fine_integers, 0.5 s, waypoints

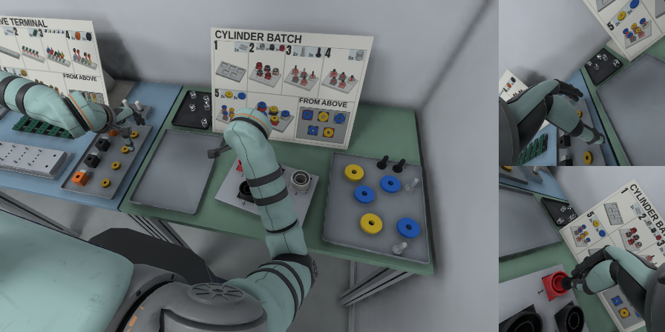R 457 -111 101, 0 -1 -100, 92 40 0, 3, tips 12 29 104, 21 44 106, 5 45 105. L 403 181 130, 0 -1 -100, -96 -27 0, 76, tips 13 6 104, 17 -83 105, 3 -83 105. Base. Camera 74 -296 661, 50 24 -83, 32 -94 -8
45680,-11075,10068,17210,26252,-119,287,1183,2901,10434,2110,4395,10570,470,4501,10474,40330,18117,13035,25027,-18928,88,7605,1273,551,10416,1739,-8321,10532,341,-8306,10491,0,0,0

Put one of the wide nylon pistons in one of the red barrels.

45890,-10465,9127,17200,26279,-1,0,1382,3601,10234,1882,3735,10310,470,4301,10375,40316,18082,13054,25030,-18934,84,7589,1279,541,10419,1733,-8315,10535,344,-8262,10486,14,-1,1
